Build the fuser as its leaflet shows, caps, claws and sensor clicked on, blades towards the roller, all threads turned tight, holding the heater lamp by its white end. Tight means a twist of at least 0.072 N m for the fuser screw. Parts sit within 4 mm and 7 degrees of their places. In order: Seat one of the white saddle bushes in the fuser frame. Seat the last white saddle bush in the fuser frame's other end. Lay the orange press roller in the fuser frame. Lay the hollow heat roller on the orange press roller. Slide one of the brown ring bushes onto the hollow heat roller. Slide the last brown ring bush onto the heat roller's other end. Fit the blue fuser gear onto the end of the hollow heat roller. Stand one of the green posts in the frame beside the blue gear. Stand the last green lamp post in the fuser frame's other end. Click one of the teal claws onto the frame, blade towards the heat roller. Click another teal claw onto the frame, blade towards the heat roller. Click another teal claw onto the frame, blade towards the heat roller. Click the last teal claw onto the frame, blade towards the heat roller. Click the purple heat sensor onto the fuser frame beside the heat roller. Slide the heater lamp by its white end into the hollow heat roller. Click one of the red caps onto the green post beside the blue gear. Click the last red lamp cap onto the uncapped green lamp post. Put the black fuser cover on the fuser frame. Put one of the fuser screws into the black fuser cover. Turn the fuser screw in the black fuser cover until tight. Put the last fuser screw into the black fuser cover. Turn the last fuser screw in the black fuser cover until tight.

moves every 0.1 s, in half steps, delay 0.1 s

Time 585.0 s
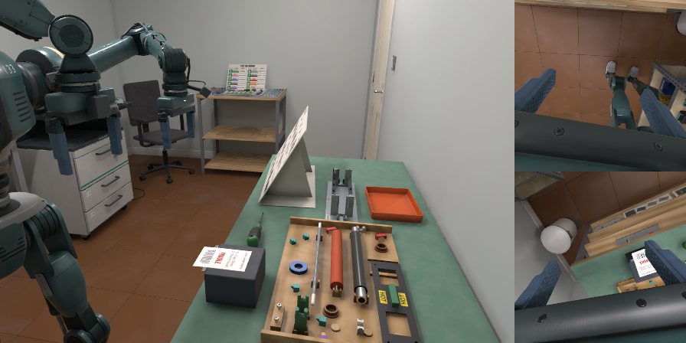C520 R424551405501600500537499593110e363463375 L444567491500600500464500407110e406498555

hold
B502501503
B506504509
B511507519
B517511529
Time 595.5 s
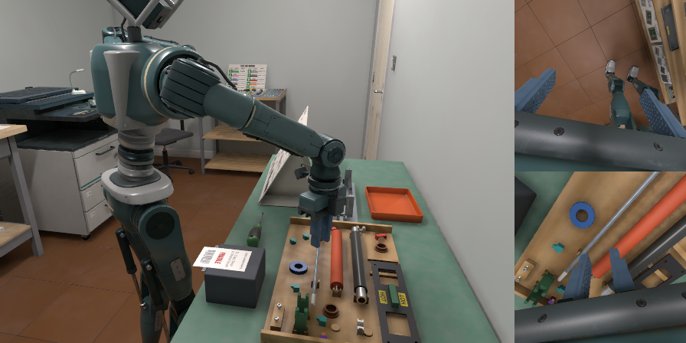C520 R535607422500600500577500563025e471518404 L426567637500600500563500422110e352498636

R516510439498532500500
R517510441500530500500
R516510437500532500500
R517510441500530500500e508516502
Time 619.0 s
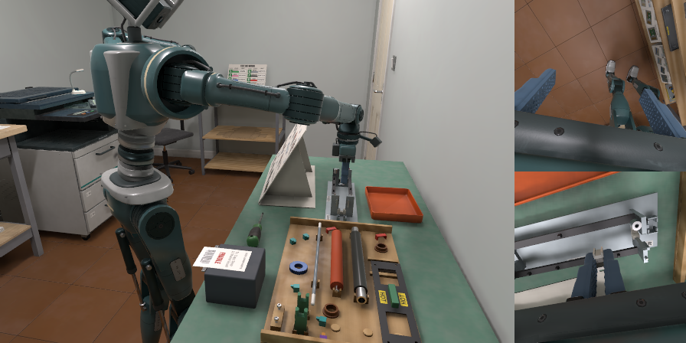C520 R569607515499600500477499403011e525534457 L427567637500600500563500422110e352499636

Re504468508
Re505468510
Re505474510
Re504474508
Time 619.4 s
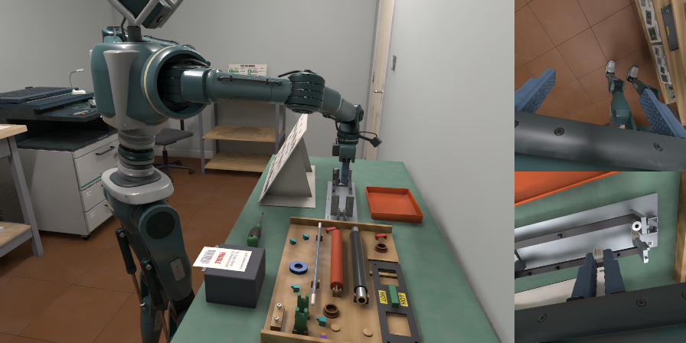C520 R569607515499600500477499403011e526528458 L427567637500600500563500422110e353498636

R500500498
R500500498
hold
hold
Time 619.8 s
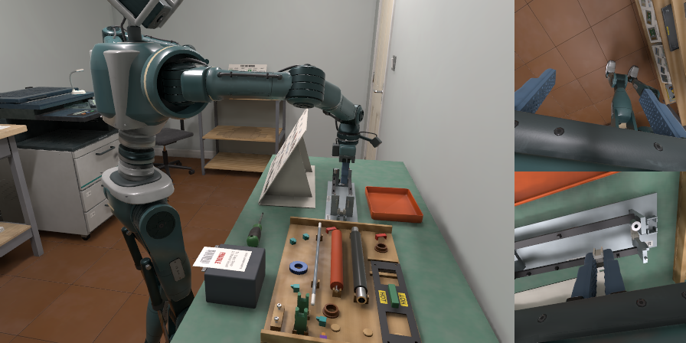C520 R569607515499600500478499403011e527525460 L426567637500600500563500422110e353498636

B501501500
B505505500
B514511500
B523519500
B531526500
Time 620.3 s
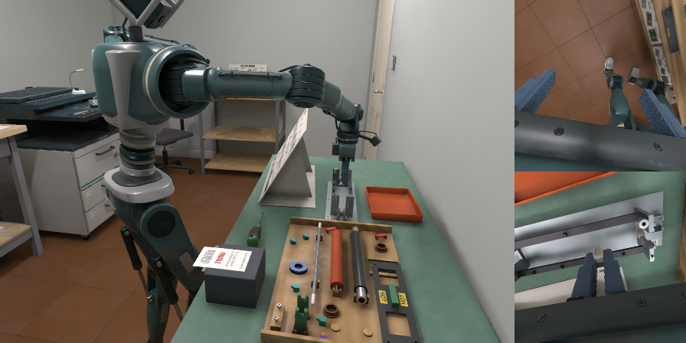C520 R570607519499600500477500403011e527525462 L427567641500600500563500422110e353498639

B537531501
B540533501
B541533500
B539532500
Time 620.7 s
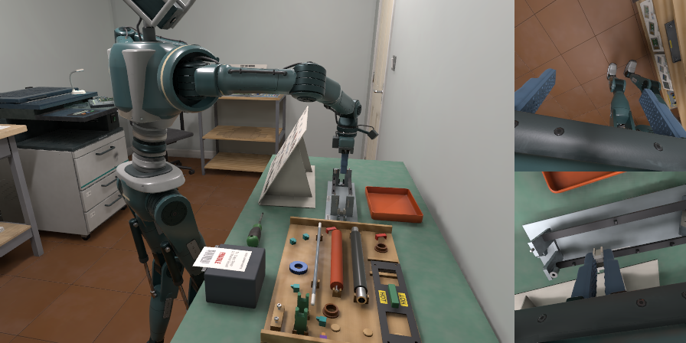C520 R574607539499600500478499403011e531525481 L431567661500600500563500422110e357498657

B535529500
B528524500
B520517500
B511509500
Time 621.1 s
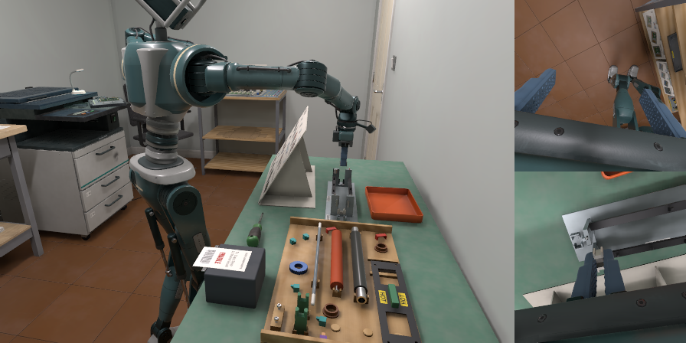C520 R577607557499600499478499403011e535525500 L435567679500600499563500422110e361498676

hold
hold
hold
hold
